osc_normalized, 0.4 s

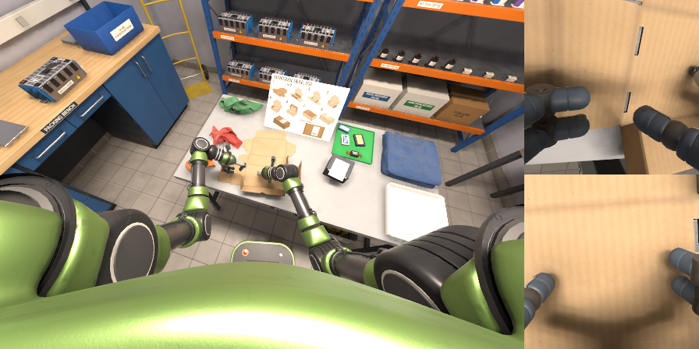R 518 -17 21, 38 -5 -92, -5 -100 3, 90, tips 0 -54 145, 12 52 147, -12 55 145. L 519 164 53, -1 -34 -94, -3 -94 34, 30, tips 0 24 129, 12 -23 130, -12 -23 131. Base. Camera 92 5 872, 45 3 -89, 6 -100 0

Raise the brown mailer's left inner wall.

[0.000, 0.000, 0.000, 0.000, 0.000, 0.000, -0.40, 0.000, 0.000, 0.000, 0.000, 0.000, 0.000, 0.000, 0.000, 0.000, 0.044, 0.314, -0.086, 0.119, -0.008, -0.044, 0.53, 0.000, 0.000, 0.000, 0.000, 0.000, 0.000, 0.000, 0.000, 0.000, 0.000, 0.000, 0.000]
